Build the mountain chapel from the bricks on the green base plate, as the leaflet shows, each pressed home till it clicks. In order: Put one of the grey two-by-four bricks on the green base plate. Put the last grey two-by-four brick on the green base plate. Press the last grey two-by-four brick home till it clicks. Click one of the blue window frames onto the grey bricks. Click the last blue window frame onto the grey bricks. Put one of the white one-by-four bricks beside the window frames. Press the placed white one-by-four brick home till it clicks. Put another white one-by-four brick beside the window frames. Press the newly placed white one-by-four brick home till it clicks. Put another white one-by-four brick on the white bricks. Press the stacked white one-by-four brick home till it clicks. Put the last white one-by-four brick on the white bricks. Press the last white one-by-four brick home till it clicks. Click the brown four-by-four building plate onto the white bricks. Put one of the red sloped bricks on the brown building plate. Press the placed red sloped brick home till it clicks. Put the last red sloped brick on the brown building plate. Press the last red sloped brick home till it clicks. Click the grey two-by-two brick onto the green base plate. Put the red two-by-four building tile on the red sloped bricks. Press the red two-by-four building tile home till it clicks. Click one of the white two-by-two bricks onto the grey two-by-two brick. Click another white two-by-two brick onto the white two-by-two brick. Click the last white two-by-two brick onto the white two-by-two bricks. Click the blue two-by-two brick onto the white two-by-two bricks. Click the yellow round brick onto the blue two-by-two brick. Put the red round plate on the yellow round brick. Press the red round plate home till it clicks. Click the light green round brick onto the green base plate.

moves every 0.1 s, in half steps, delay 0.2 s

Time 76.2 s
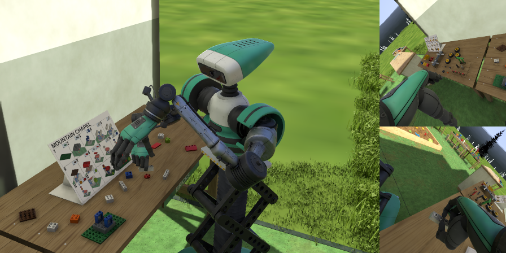C525 R460714591499600499505499400003t518533606i519559608m506544563r490542557l478542551e483694691 L467640486501600500586499551096t515512623i521394624m504394625r487393622l472396602e551646483

R430488396500560500500e461528377
R428498392500546500500
R427506389499526502500
R428518392
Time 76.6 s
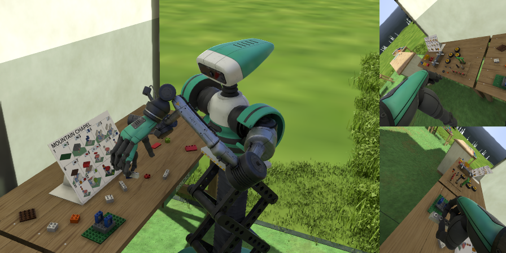C525 R446710571501600499461499408004t518533606i519559608m506545563r490542556l478542551e475701669 L467640486501600500586499551096t515512623i521394624m504394625r487393622l472396602e551646483

R428532395
R431546398
R438568408
R449588422
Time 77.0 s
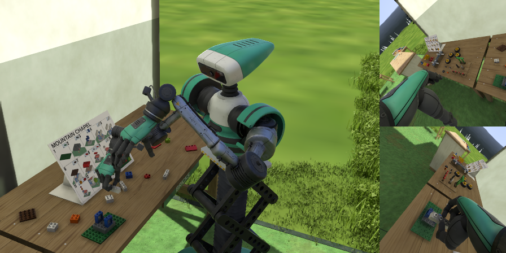C525 R433712552501600499454499411004t518533606i519559608m506545563r490542556l478542551e468700647 L467640486501600500586499551096t515512623i521394624m504394625r487393622l472396602e551646483

R465602448
R479602470499500502500
R491586487
R497564496
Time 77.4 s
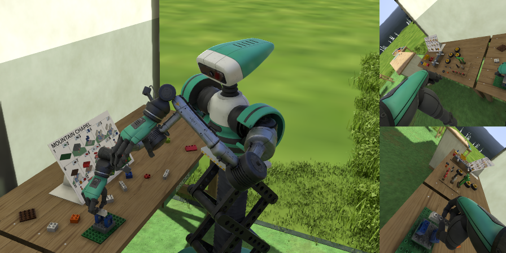C525 R422728536501600499454500411004t518533606i519559608m506545563r490542556l478542551e468697632 L467640486501600500586499551096t515512623i521394624m504394625r487393622l472396602e551646483

R501536503
hold
hold
hold
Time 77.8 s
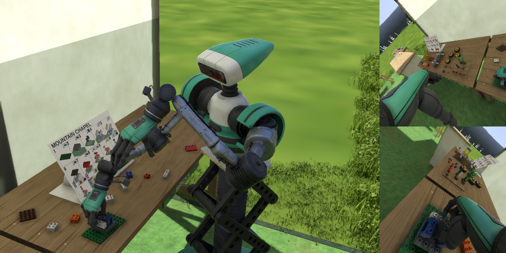C525 R421741534500600499454499411004t518533606i519559608m506545563r490542556l478542551e471699631 L467640486501600500586499551096t515512623i521394624m504394625r487393622l472396602e551646483

R502500505500506500500
R505500509503510499500
R505502509
R503506504
R501508503
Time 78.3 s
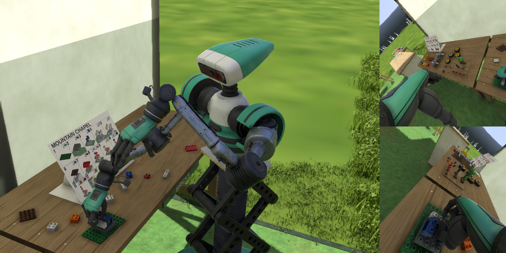C525 R421741535500600499451499413004t518533606i519559608m506545563r490542556l478542551e471700631 L467640486501600500586499551096t515512623i521394624m504394625r487393622l472396602e551646483

R500508500
R500506500
R500504500t501505498i501494497r500501499
Rt500502499i500498499r500501500
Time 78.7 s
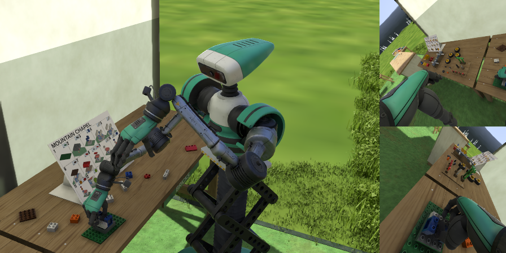C525 R422743535500600500450500413004t518533606i519559608m506545563r490542556l478542551e472700632 L467640486501600500586499551096t515512623i521394624m504394625r487393622l472396602e551646483

R500500500t500499500i500501500r500499500
Rt500498500r500499500
R500496500t500497501i500502500
R500486500t500497500i500503500
R500474500
R500456500t499493500i499508500m500499505r500499504l500499501
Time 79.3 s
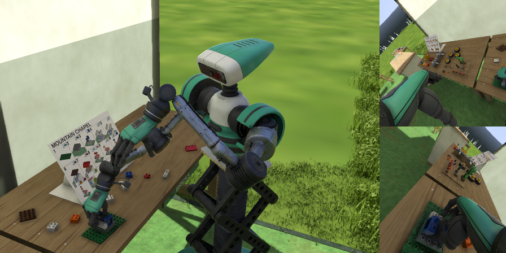C525 R422743535500600500450500413006t518531606i519561608m506545563r490542556l478542551e472700632 L467640486501600500586499551096t515512623i521394624m504394625r487393622l472396602e551646483

R502446501t499489501i498512500m500498507r500499503l501498505
R502460505501500498500t497486504i496516503m500499507r500499507l500498504
R505484509503500495500t497485511i497517511m500500506l501498504
R506498510502500492500t498485515i498516516m500501504r500500504l501498503
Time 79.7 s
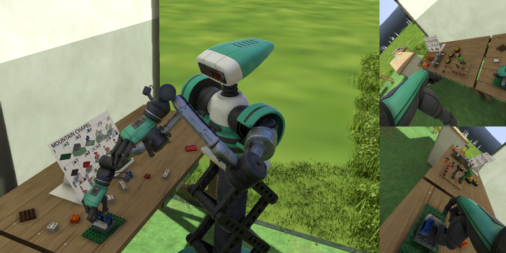C525 R422735535500600500450500413017t517524607i518569608m506543567r490541559l478541553e470699632 L467640486501600500586499551096t515512623i521394624m504394625r487393622l472396602e551646483

R506500510501500494500t501489513r500500502l501499503
R507500512503500495500m500500502r500500502
R507500512503500493500m500500501r500500502
R506500512503500493500t499500501l500501501
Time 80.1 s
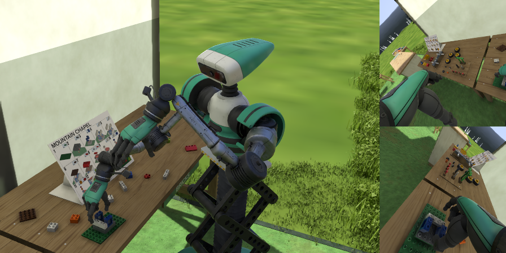C525 R423733537504600501450503413047t515505622i515590624m506544573r490540564l479538558e470699633 L467640486501600500586499551096t515512623i521394624m504394625r487393622l472396602e551646483

R506500512503500493500t499500500
R506498512503500495500
R506498512503500495500l500500501
R506500512503500493500
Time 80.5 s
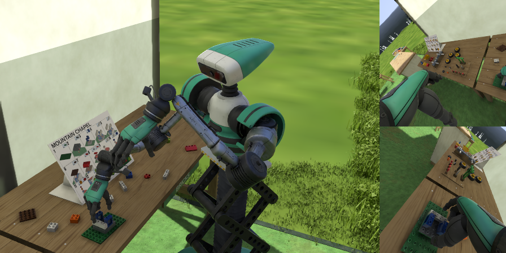C525 R424734540509600503451507413048t515504625i515590625m506543574r490540566l479539559e470699633 L467640486501600500586499551096t515512623i521394624m504394625r487393622l472396602e551646483

R508500511503500493500
R508500511503500495500
R507500512503500495500
R506500512502500492500
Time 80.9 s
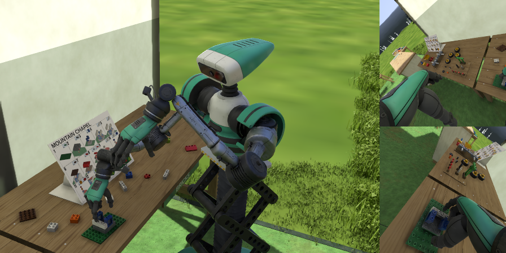C525 R426734542513599505451511414048t515504625i515590625m506543574r490540566l478539560e469699634 L467640486501600500586499551096t515512623i521394624m504394625r487393622l472396602e551646483

R504500511502500492500
R504504506
R503508504
R503516504
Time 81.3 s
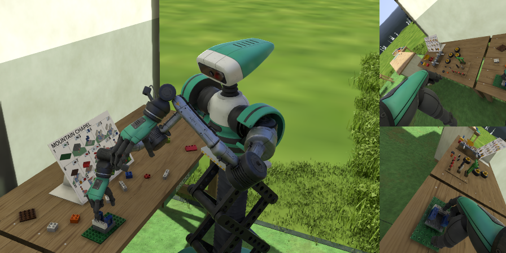C525 R427734544517598506452514414048t515504625i515590625m506543574r490540566l478539560e469699635 L467640486501600500586499551096t515512623i521394624m504394625r487393622l472396602e551646483

R502520505
R503526508
R504528511i500500501
R503532512
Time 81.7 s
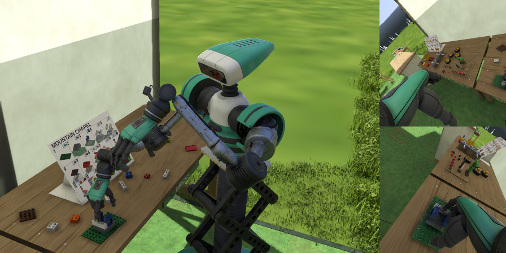C525 R427735545518598506452514414048t515504625i515590625m506543574r490540566l478539560e470700636 L467640486501600500586499551096t515512623i521394624m504394625r487393622l472396602e551646483

R505538513
Ri500498501
R503538508
R498538504i500496501
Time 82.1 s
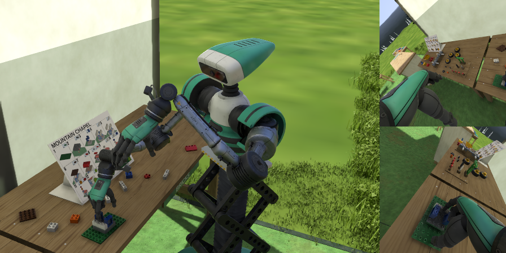C525 R428736545516599503452510413049t515504625i515592625m506543574r490540566l478539560e471701638 L468640486500600500586499551096t515512623i521394624m504394625r487393622l472396602e551646483

R496536498
Ri500497501
Ri500499500
Ri500501500
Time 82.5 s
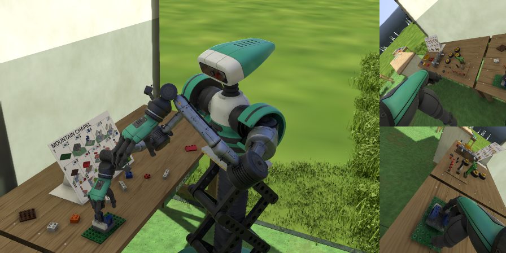C525 R427736545515599501452509413048t515504625i515589626m506543574r490540566l478539560e471701638 L468640486500600500586500551096t515512623i521394624m504394625r487393622l472396602e551646483

Ri500502500
hold
R502526505i500503500
R502516505
R501508503i500503500
R500496500i499503501
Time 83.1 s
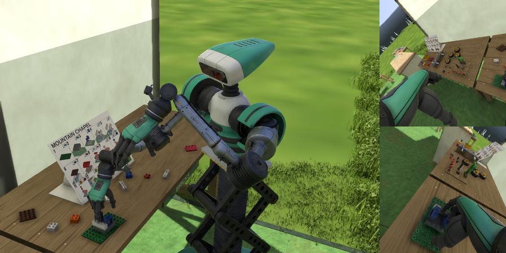C525 R427736545516599502452510413047t515504625i515588625m506543574r490540566l478539560e471701637 L468640486500600500586499551096t515512623i521394624m504394625r487393622l472396602e551646483

R501476503
R500452509505496498500
R502434537501484503500i500499500
R507434570498472504500t500500499i501501499
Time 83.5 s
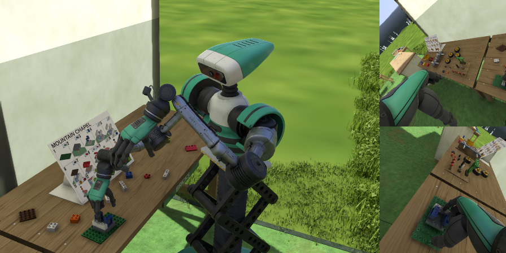C525 R427734545518598506452514414049t515504625i515592626m506543574r490540566l478539560e470700636 L467640486501600500586499551096t515512623i521394624m504394625r487393622l472396602e551646483

R509450602497460505500i501499499
R511468621497452507500i500498498
R511484630494444508500t500505500i500497501r500500499l501500499
R512492632492442507500t498501500i500499499r500501500l501500500
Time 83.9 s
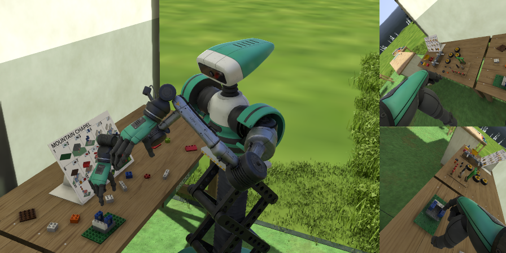C525 R428722557513599508467512406049t515504624i515592625m506543574r490540566l478539560e467698646 L467640486501600500586499551096t515512623i521394624m504394625r487393622l472396602e551646483

R512504632491440505500r500501500
R511514630491440505500r500500501
R509534624489442504500
R509550615490446502500
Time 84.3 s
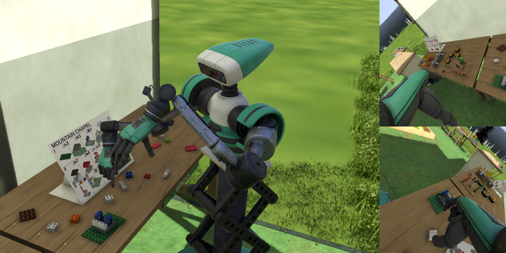C525 R430720584504600506505506400045t514506624i515589625m506543574r490541566l479539560e470697669 L467640486501600500586499551096t515512623i521394624m504394625r487393622l472396602e551646483

R508572590493454501500
R504582562495464502500r500500499
R502576532496478500500
R502558514498488499500
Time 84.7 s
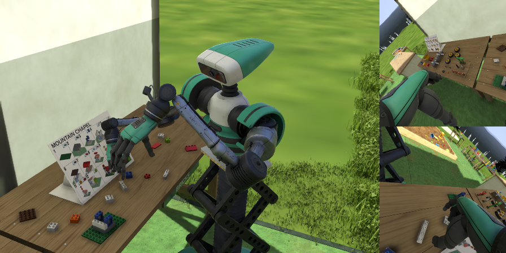C525 R432730606499600500541501409046t513505624i515589624m506543574r490540567l479539560e477694685 L467640486501600500586499551096t515512623i521394624m504394625r487393622l472396602e551646483

R501532503t501499500
hold
hold
hold
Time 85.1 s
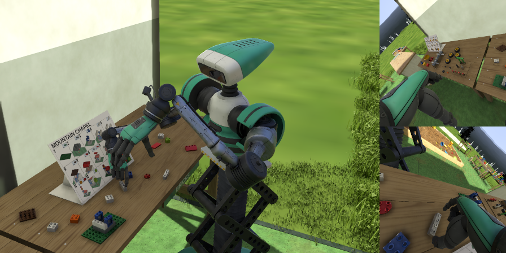C525 R432742610499600498551499414047t513505624i515589624m506543574r490540566l479539560e479696685 L467640486501600500586499551096t515512623i521394624m504394625r487393622l472396602e551646483

R502510501
R502522501
R502530501503500499500
R500528500
R500522500
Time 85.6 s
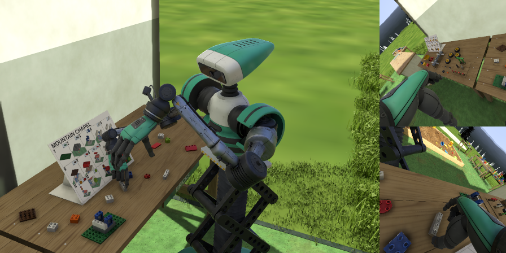C525 R432744610499600499550499414047t514504624i515589624m506543574r490540566l479539560e480696685 L467640486501600500586499551096t515512623i521394624m504394625r487393622l472396602e551646483

R500516500t501501498i500497495
R500508500t501505493i500495493
R500504500i500496493
Rt500504493i500496492
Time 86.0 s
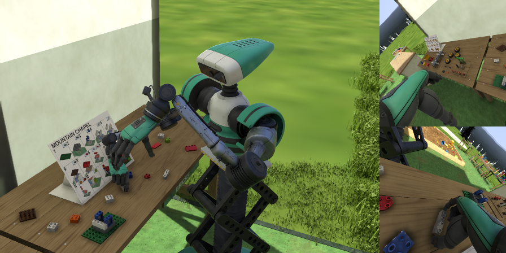C525 R432749610499600500550500414046t515504623i515588623m506543574r490540566l479539560e480698684 L467640486501600500586499551096t515512623i521394624m504394625r487393622l472396602e551646483

Rt500503499i500498501
R500500500t500506502i500494503m500500498r500500498l500500498
Rt500510502i501490503m500500497r500500497l500500497
Rt500511500i501488499m500500497r500500497
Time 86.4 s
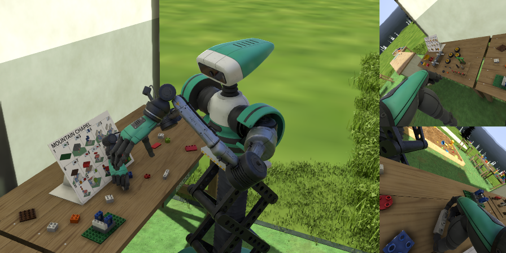C525 R432750610499600500550500414040t515509616i515584615m506543574r490540566l479539560e480698683 L467640486501600500586499551096t515512623i521394624m504394625r487393622l472396602e551646483

Rt501511498m500500497r500500497l501500497
R500494500m500500497r500500497
R500472500500504500500t501511499i501489498m500500497r500500497l501501498
R498444499500510500500m500500497r500500497l500500498
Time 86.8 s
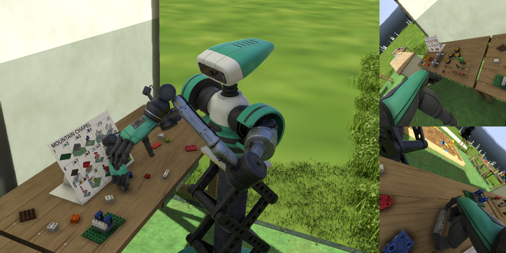C525 R432750610499600500550500414039t515510618i515583618m506544571r490540563l479539557e480698683 L467640486501600500586499551096t515512623i521394624m504394625r487393622l472396602e551646483

R496416494500532500500
R490400484500554500500m500500497r500501497l500500498
R481402471500568500500
R472416460498570499500m500500497l500501498
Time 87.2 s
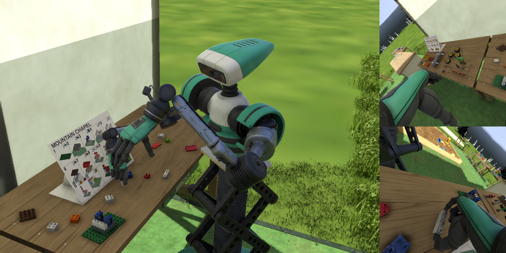C525 R432740610499600500542500409039t515509618i515583618m506544567r490540559l479539554e480695686 L467640486501600500586499551096t515512623i521394624m504394625r487393622l472396602e551646483

R463440447498572499500
R457460437500574500500m500501498r499501499l500501499
R455480432500574500500e483526448
R458492431499574502500e485532435
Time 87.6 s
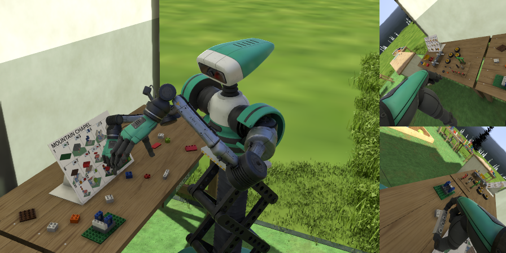C525 R426722602499600499494499400039t515509618i515583618m506544564r490541557l479540552e479694687 L467640486501600500586499551096t515512623i521394624m504394625r487393622l472396602e551646483

R466500428500574500500r500502499l500501500
R474502425500574500500
R484502422500574500500
R496502420501574503500
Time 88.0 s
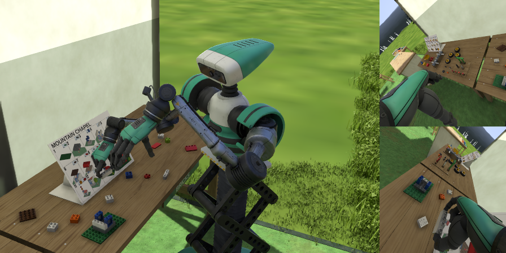C525 R418719588500600499445499416039t515509618i515583618m506545563r490542556l478541551e475699675 L467640486501600500586499551096t515512623i521394624m504394625r487393622l472396602e551646483

R511500421501574503500
R523502420502574501500
R534504421502574501500
R541508420502572501500e509494384
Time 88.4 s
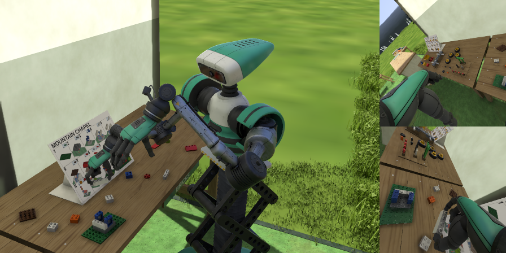C525 R416719575500600498414499449039t515509618i515583618m506545563r490543556l478542551e474704655 L467640486501600500586499551096t515512623i521394624m504394625r487393622l472396602e551646483

R544522421502572501500e511484390
R542540427502574501500e521482391
R535566441502570501500
R526582459500560500500e532488424
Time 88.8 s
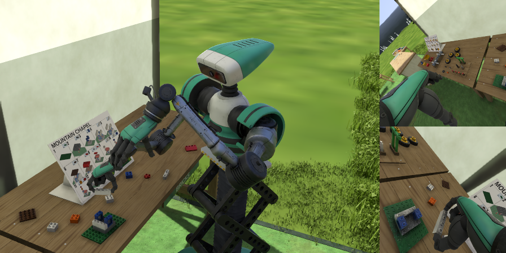C525 R423721556500600498400500504039t515509618i515583618m506545563r490543556l478542551e476704632 L467640486501600500586499551096t515512623i521394624m504394625r487393622l472396602e551646483

R514578480500540500500e512488461
R504560495500520500500e496492489
R500534500e495498502
Re498500504
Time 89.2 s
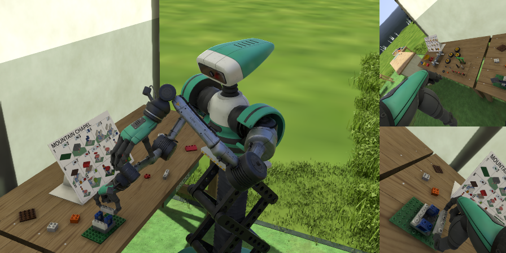C525 R429736547499600499410500545039t515509618i515583618m506545563r490543556l478542551e481701616 L467640486501600500586499551096t515512623i521394624m504394625r487393622l472396602e551646483

hold
hold
hold
hold
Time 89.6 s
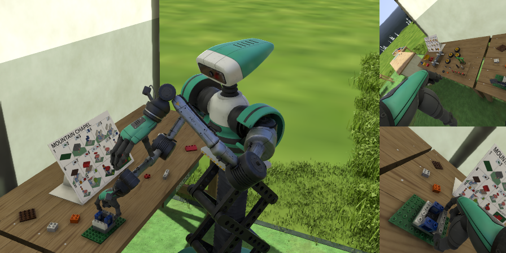C525 R429741547500600499412500547039t515509618i515583618m506545563r490543556l478542551e480701616 L467640486501600500586499551096t515512623i521394624m504394625r487393622l472396602e551646483

R496500498498500499500
R495500493
R495502493
R497504496
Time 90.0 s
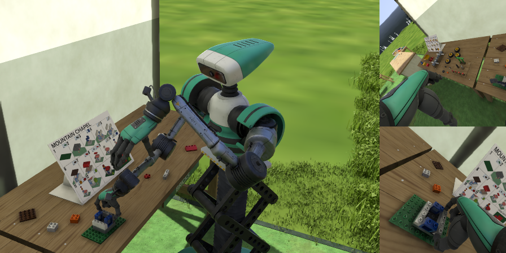C525 R429741547500600499412500547039t515509618i515583618m506545563r490543556l478542551e480701616 L467640486501600500586499551096t515512623i521394624m504394625r487393622l472396602e551646483

R500506500
R502506501e493498505
R502506501e488494506
R499504502t500509499i501492498e488494506
